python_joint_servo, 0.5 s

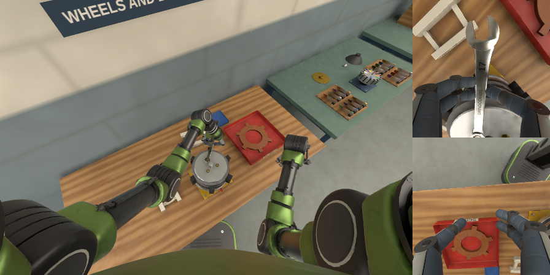R joints 23 -4 110 -23 -73 -144, 442 -420 1023, 0 0 -100, -51 86 0, 52, tips 0 -35 145, 12 34 146, -12 34 147. L joints -23 27 61 37 -86 91, 567 -53 977, 3 4 -100, -34 -94 -5, 12, tips 0 14 128, 12 -15 130, -12 -14 130. Torso joints 827. Base. Camera 104 -3 1817, 52 -2 -86, -3 -100 0
right.servo_j([0.405, -0.071, 1.916, -0.403, -1.273, -2.511])
right.gripper.move(0.052)
right.move_thumb(0.000, -0.035, 0.145)
right.move_index(0.012, 0.034, 0.146)
right.move_middle(-0.012, 0.034, 0.147)
left.servo_j([-0.408, 0.473, 1.072, 0.649, -1.501, 1.594])
left.gripper.move(0.012)
left.move_thumb(0.000, 0.014, 0.128)
left.move_index(0.012, -0.015, 0.130)
left.move_middle(-0.012, -0.014, 0.130)
torso.move(0.827)
base.move(0.000, 0.000, 0.000)

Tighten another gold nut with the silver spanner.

right.servo_j([0.408, -0.073, 1.919, -0.400, -1.271, -2.513])
right.gripper.move(0.053)
right.move_thumb(0.000, -0.036, 0.146)
right.move_index(0.012, 0.034, 0.147)
left.servo_j([-0.498, 0.548, 0.952, 0.625, -1.677, 1.283])
left.gripper.move(0.000)
left.move_thumb(0.000, 0.000, 0.119)
left.move_index(0.012, -0.003, 0.123)
left.move_middle(-0.012, -0.001, 0.123)
